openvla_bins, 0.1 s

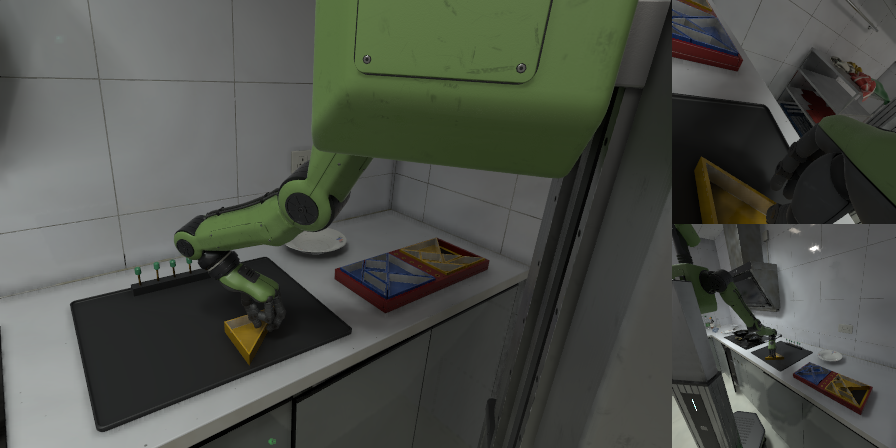R -148 203 857, 4 93 37, 98 3 -18, 13, tips 15 33 125, 24 61 126, 7 61 125, -10 41 66. Base. Camera 550, 6 -93 -36

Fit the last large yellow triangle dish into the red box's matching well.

128 131 129 128 128 129 34 128 128 128 128 128 128 128 128 128 128 128 128 128 128 128
